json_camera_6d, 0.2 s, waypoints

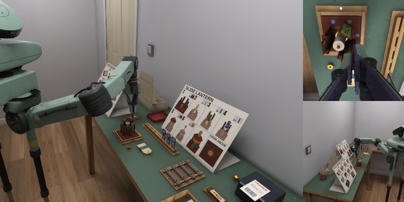R -104 44 1063, 1 96 28, 86 -15 49, 1. Base. Camera 1438, 6 -92 -39
{"arm": {"position": [-0.104, 0.044, 1.063], "rotation": [-0.515, -0.238, 0.824, 0.857, -0.153, 0.492], "gripper": 0.001}, "base": [0.000, 0.000, 0.000]}

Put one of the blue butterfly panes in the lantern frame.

{"arm": {"position": [-0.105, 0.044, 1.064], "rotation": [-0.515, -0.239, 0.823, 0.857, -0.153, 0.492], "gripper": 0.000}, "base": [0.000, 0.000, 0.000]}
